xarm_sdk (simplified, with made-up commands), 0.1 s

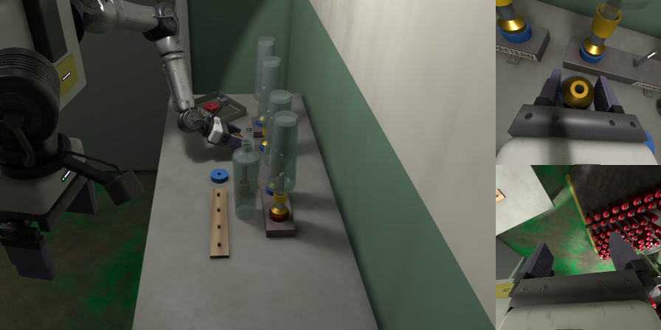R 363 -478 540, 0 0 -100, 0 -100 0, 94. L 402 493 66, 85 29 -44, 32 -95 0, 55. Base. Camera 627 -823 915, -11 80 -59, 99 15 2
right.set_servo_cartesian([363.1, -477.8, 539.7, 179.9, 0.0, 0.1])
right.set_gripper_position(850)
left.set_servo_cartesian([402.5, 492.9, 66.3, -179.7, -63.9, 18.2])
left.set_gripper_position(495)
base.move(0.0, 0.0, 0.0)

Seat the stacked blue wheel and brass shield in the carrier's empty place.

right.set_servo_cartesian([363.1, -477.6, 540.1, 179.9, 0.0, 0.1])
left.set_servo_cartesian([434.1, 456.6, 86.3, -179.7, -63.9, 16.2])
left.set_gripper_position(405)
base.move(0.0, -0.1, 0.0)
